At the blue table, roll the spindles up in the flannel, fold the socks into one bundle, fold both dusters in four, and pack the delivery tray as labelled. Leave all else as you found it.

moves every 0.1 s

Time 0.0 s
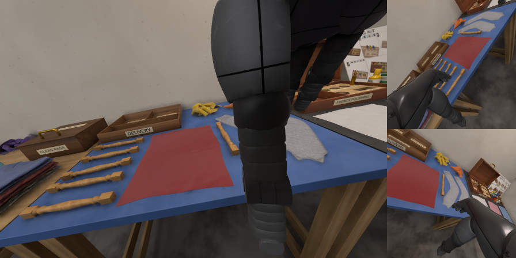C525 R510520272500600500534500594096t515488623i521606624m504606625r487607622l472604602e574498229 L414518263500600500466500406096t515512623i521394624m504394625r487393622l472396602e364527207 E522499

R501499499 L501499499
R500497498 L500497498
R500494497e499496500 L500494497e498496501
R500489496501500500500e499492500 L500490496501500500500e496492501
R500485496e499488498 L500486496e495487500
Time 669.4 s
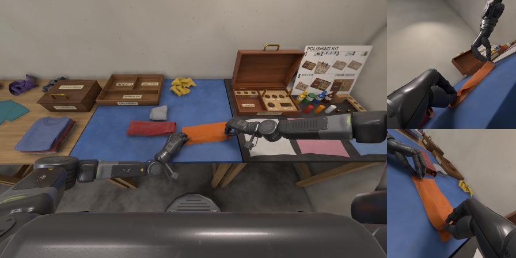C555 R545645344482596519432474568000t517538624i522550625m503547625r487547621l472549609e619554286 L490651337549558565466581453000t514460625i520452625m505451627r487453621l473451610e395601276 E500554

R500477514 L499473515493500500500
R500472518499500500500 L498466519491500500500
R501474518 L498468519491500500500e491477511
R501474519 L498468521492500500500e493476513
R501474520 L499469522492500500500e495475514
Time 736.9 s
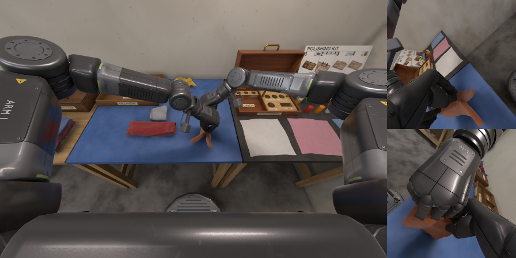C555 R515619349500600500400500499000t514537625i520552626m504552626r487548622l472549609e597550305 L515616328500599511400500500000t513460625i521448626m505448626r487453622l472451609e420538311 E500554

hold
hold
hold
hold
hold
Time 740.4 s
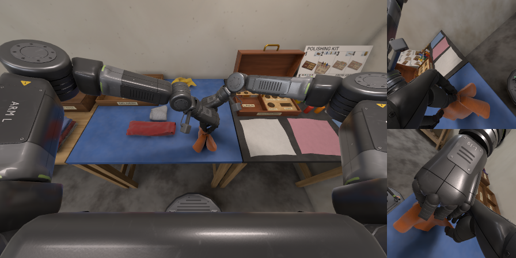C555 R515623348500600500400500500014t515532624i521561625m504561625r487562622l473564609e597552305 L515618328500600510400500500000t513460625i521448626m505448626r487453622l472451609e421540311 E500554

hold
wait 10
R500495503
R500491508
R500489510500499500500
R500490509 L499498499
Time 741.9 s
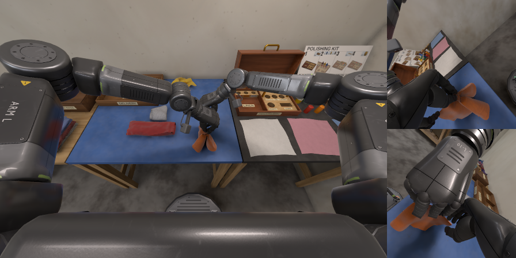C555 R515620351500600500400500499014t515532624i521561625m504561625r487562622l473564609e596552305 L515618328500599510400500500000t513460625i521448626m505448626r487453622l472451609e420540311 E500554

R500491508 L499498499501500500500
R500491506 L500497498
R504493504 L500497498500500500500
R510494504 L499497499499500500500
R519495504 L498497500498500500500
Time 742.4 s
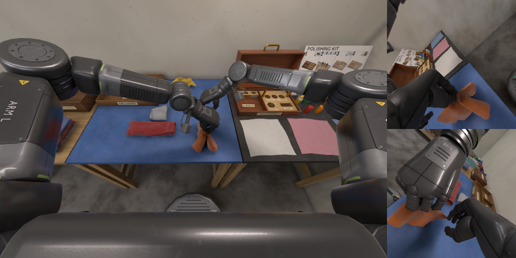C555 R517617354500600500400500499014t515532624i521561625m504561625r487562622l473564609e596551305 L515617328500599510400500500000t513460625i521448626m505448626r487453622l472451609e420540311 E500554

R526495504e512499493 L498496500
R532496504e514500492 L499496500499500500500
R534496503e516500489 L499496500499500500500
R535496502499500500500e516500488 L498495500
R533495502 L498494501499500499500
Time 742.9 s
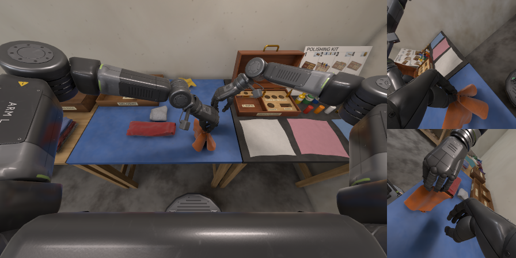C555 R534615357500600500400500499014t515532624i521561625m504561625r487562622l473564609e603552300 L515616329500600508400500500000t513460625i521448626m505448626r487453622l472451609e419540311 E500554

R530498500 L497497500498500500500
R526496499 L498495501498500500500
R522497494 L498494502496500500500
R520497488 L498494502494500500500
R519497478 L498494503493500500500
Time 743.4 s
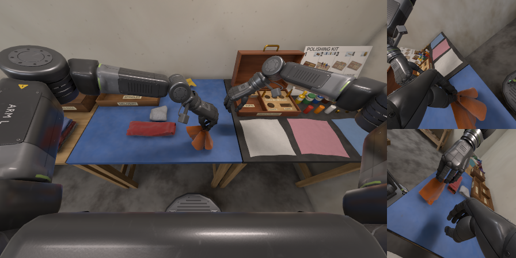C555 R548614355500600499400500499014t515532624i521561625m504561625r487562622l473564609e611552294 L514614329500600501400500500000t513460625i521448626m505448626r487453622l472451609e418543311 E500554

R518497470e523495477 L498495504492500500500
R516497464e524494473 L498494504492500500500
R513497462e524496470 L499494504493500500500
R509497464e520499472 L499494505493500500500
R506499466e516500476 L498496505492500500500
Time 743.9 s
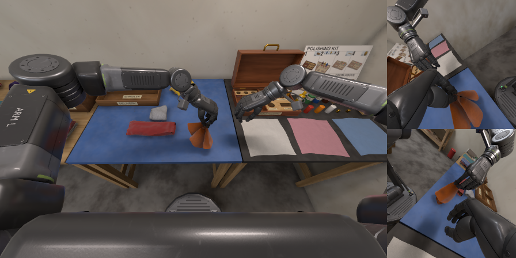C555 R557613338500600500400500499014t515532624i521561625m504561625r487562622l473564609e623550279 L513611332500599487400500500000t513460625i521448626m505448626r487453622l472451609e419547312 E500554

R502497470e513497479 L499494506491500499500
R498498473 L499496506489500500500
R496497475 L499495506488500500500
R494497476500500500500 L499496506489500500500
R492497476 L499496506489500500500
